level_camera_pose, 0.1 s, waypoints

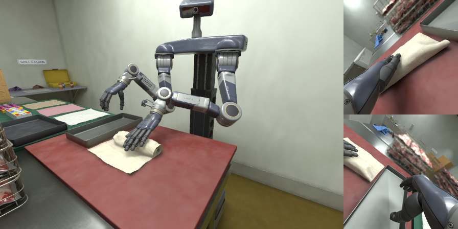R -304 215 783, -10 98 -14, -56 -18 -81, 76, tips 15 1 124, 21 92 125, 4 92 125, -13 92 121, -28 94 107. L -118 328 589, -4 99 -15, 55 14 82, 29, tips 55 -104 74, 27 -143 97, 4 -153 102, -18 -144 98, -40 -123 85. Base. Camera 1206, 0 31 95, 100 0 0
R424554446490598486444482419076t500500500i500500500m500500500r500500500l500500500 L470582397496599485555514582029t500500500i500500500m500500500r500500500l500500500 B500500500

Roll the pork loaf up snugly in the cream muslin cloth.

R424554446490598486444482419075 L469583395497599487556513582029t501500500m500501501l500501501
